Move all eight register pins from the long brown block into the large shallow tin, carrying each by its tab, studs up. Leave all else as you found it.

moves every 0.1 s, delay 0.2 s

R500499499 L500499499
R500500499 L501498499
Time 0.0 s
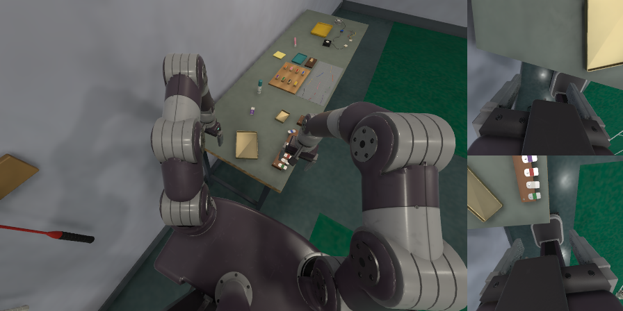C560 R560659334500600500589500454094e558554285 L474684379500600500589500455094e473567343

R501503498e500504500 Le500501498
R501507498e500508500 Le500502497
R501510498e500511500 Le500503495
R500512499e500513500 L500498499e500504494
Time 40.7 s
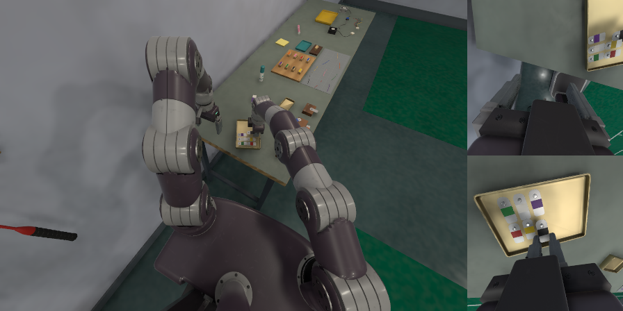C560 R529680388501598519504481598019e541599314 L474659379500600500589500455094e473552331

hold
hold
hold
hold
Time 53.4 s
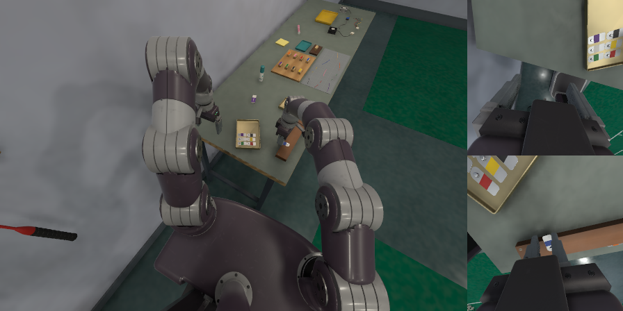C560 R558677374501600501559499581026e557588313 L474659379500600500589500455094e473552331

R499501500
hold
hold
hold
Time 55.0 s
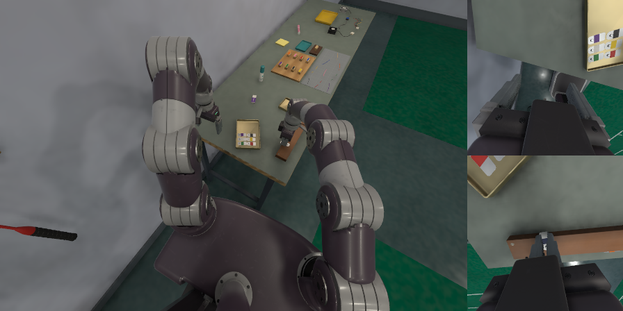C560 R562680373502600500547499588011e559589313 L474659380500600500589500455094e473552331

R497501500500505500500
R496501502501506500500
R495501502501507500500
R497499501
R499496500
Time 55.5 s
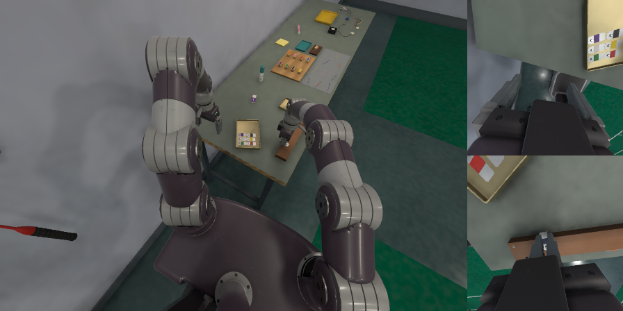C560 R561680374502600500553499585011e558590314 L474659380500600500589500455094e473552331

R500493499501500500500
R499492499502500500515
R494493503502500501500
R490496505502500502500
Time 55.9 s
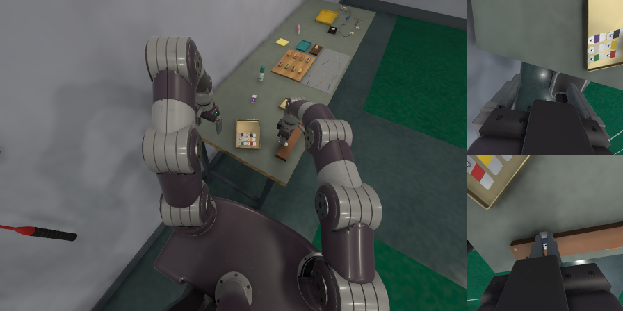C560 R561678374502600500555499583011e558589313 L474659379500600500589500455094e473552330

R492498504
R497500501
R500500499500500501500
hold
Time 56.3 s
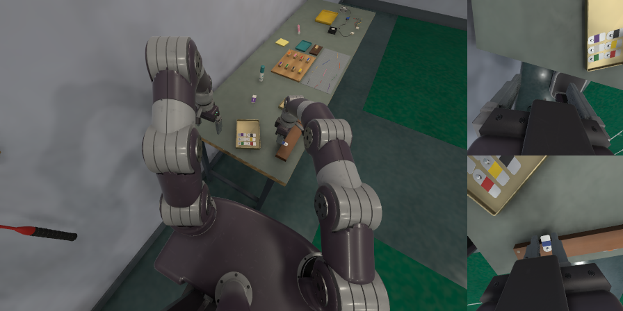C560 R557677376501600503555497583026e557589313 L474659379500600500589500455094e473552331

hold
hold
R501503498
R501506498
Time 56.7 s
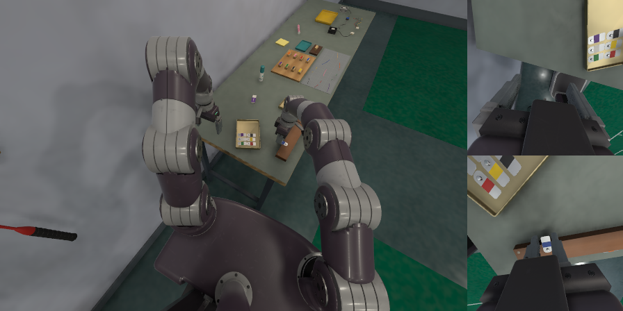C560 R557677376500600503555498583026e557589313 L474659379500600500589500455094e473552331

R501507498
R501507499
hold
R500501499
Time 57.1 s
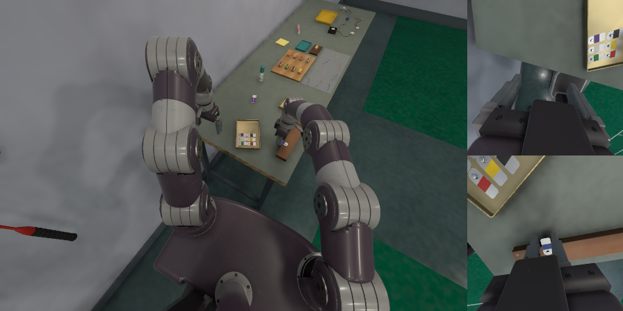C560 R558680376500600503555498583026e557590313 L474659379500600500589500455094e473552331

R500499499500500500489
hold
hold
hold
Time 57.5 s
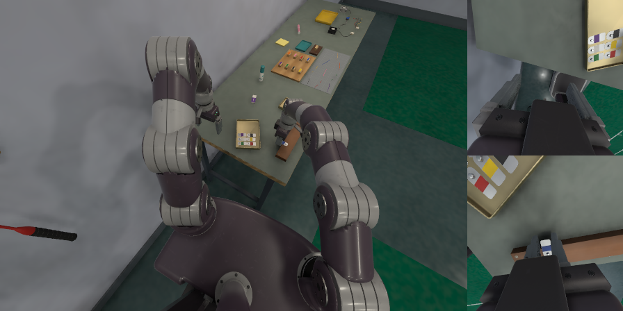C560 R558681376500600502555498583019e557592314 L474659379500600500589500455094e473552331

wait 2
R500491498
R498484500501499500500
R488479508504494503500
R476479516507489505500
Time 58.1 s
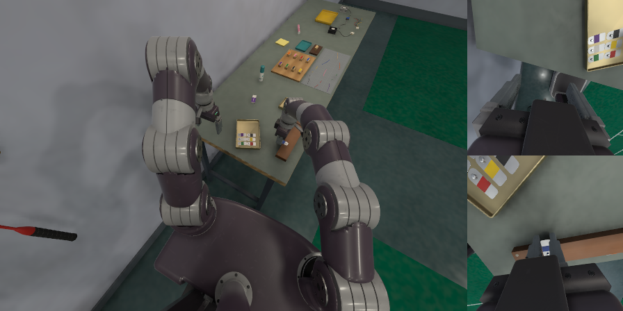C560 R557678376500600503555498583019e557590313 L474659379500600500589500455094e473552330

R466483523510487506500
R460489527512487507500
R458495528513486507500
R458498528513486506500
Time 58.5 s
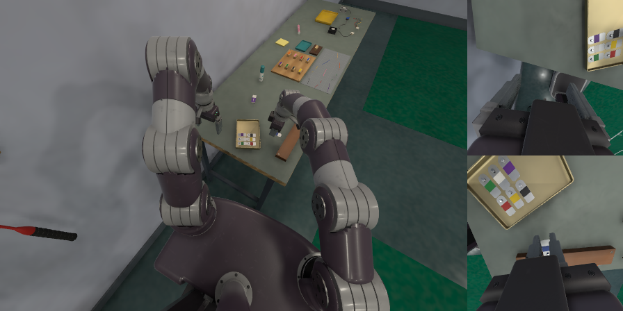C560 R546671384492599513542491590019e554588313 L474659379500600500589500455094e473552331

R458503529514486505500
R460507528514487505500
R468509522513489504500
R477509515510492503500
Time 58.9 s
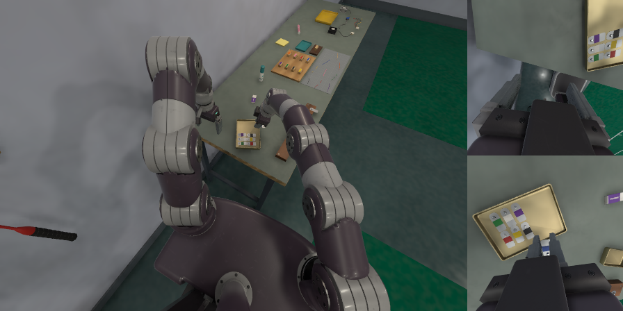C560 R528671397480594528523477594019e548596315 L474659379500600500589500455094e473552331

R488506507506495502500
R497503502
R501500499501500501500
R501499499
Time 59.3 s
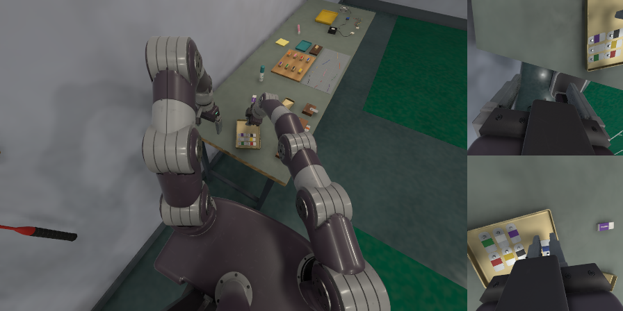C560 R519675403473589536514466593019e545606316 L474659379500600500589500455094e473552330

hold
hold
R497501497501499497500
R494504496502498495500
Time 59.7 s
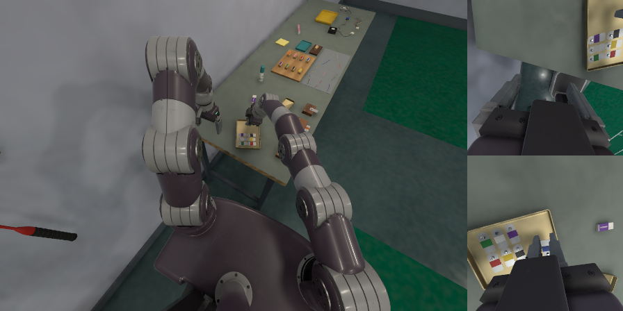C560 R519675403473589537515466593019e545606316 L474659379500600500589500455094e473552330

R495508497501499496500
R498511498500500498500
R501510498
R501506498501500500510
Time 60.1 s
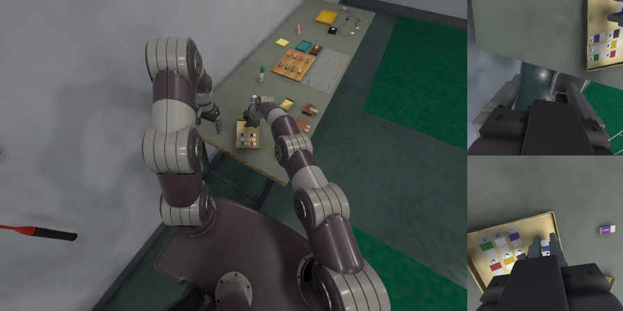C560 R518678403477590537511465593019e543608316 L474659379500600500589500455094e473552331

R501502498500500500506
hold
hold
hold
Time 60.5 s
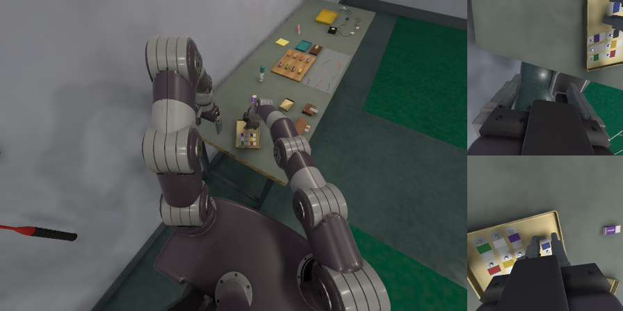C560 R518680403478590537511465593025e542610316 L474659379500600500589500455094e473552331

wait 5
R500489498
R503481498500502501500
R516482498498513502500
R532489498495525504475
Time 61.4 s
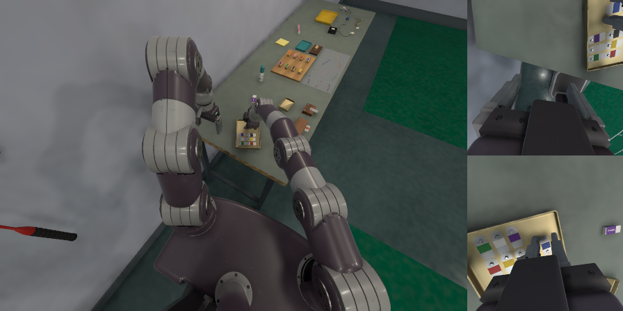C560 R518679403478590537511465593025e542609316 L474659379500600500589500455094e473552330

R545492498495531505500
R552493498495534505500
R554494498496535505500
R554496499497535505500
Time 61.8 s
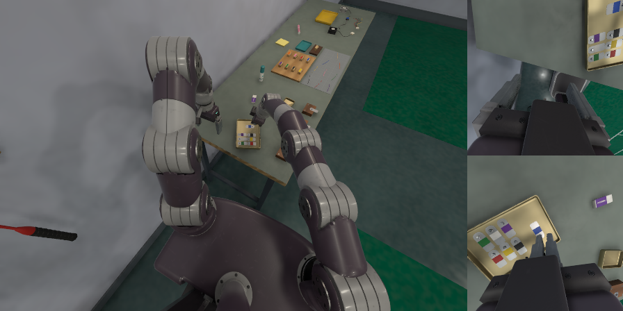C560 R530674402484591538541471586000e547600315 L474659379500600500589500455094e473552331

R555497499498535505500
R555498499500535505500
R554499498501535505500
R554500498502535506500
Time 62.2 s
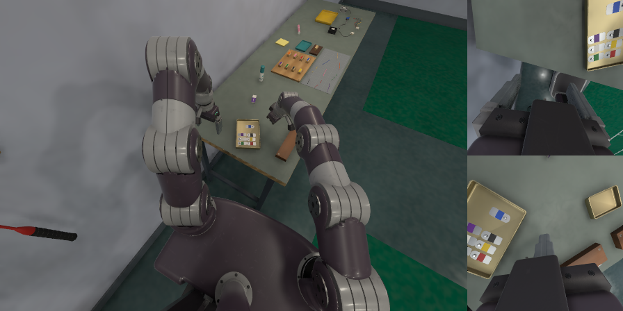C560 R553672402497592539581480555000e555596315 L474659379500600500589500455094e473552331

R555501498503535506500
R555502498504535505500
R555504499506535505500
R552507499507534505500
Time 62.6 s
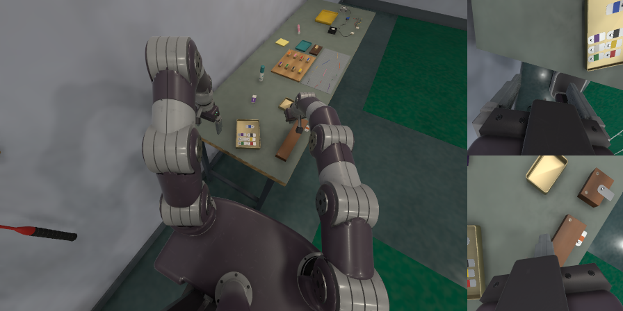C560 R579673402511591539599489499000e566598315 L474659379500600500589500455094e473552331

R542507498507529505500
R530506498506522503500
R516504499503512501500
R505502500
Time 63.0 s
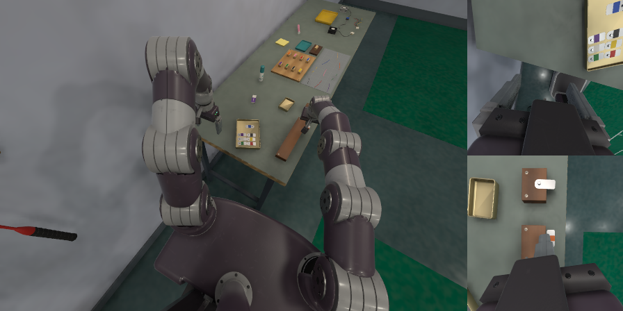C560 R599676402522589540589499454000e573604315 L473659379500600500589500455094e472552330

hold
hold
hold
hold
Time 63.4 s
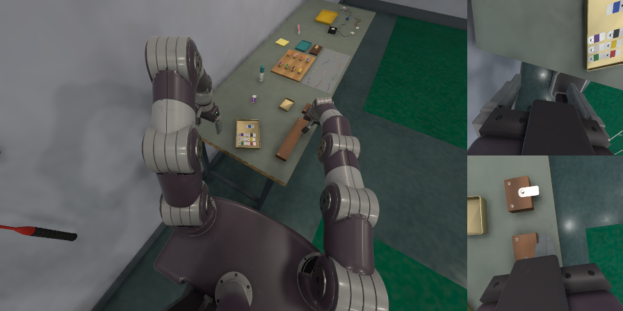C560 R602677402524589539586500448000e573606315 L473659379500600500589500455094e472552330

hold
R500501499501500500500
R500503500
R501509500501500500500
R501514499
R500514498
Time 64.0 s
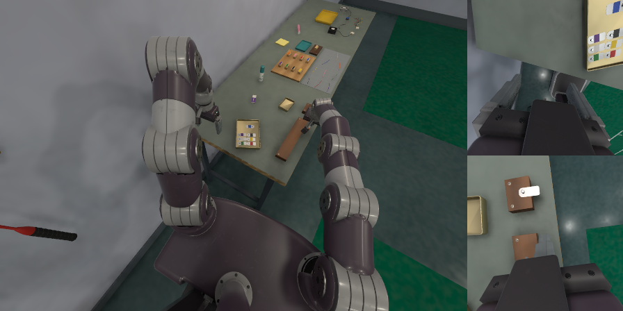C560 R601678403524588540586500448000e573607315 L473659379500600500589500455094e472552331

R500508498
R500503498
hold
hold
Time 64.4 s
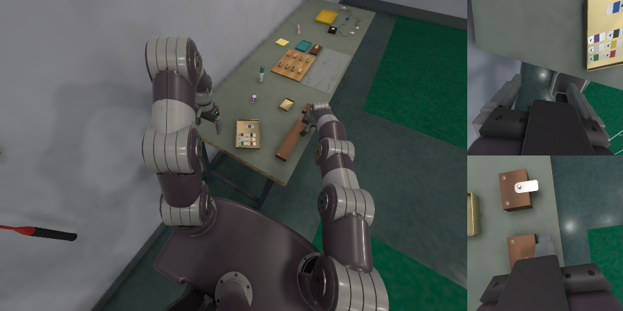C560 R602683403524588541586500448000e573612315 L474659379500600500589500455094e472552331

R501502496
R502502493499500501500
R504503489497500502500
R506503487495500502500
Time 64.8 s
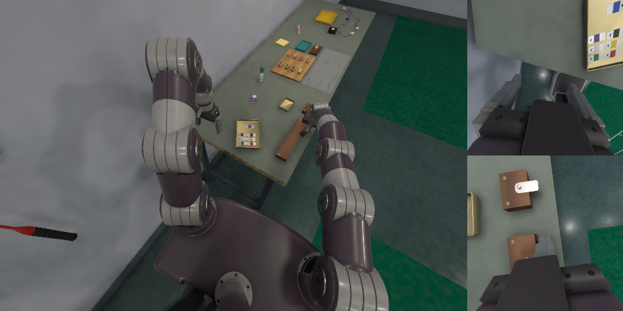C560 R602683403524588541586500448000e573612315 L474659379500600500589500455094e473552331

R506503487494501503500
R505502489495501503500
R503499492
R502496495
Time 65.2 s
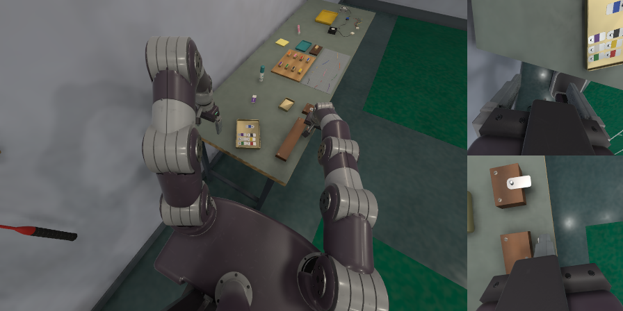C560 R604683399521591535585500448000e576611315 L474659380500600500589500455094e473552331

R501494497
R500493499500500499511
R500493506504500497500
R500494512507500496500
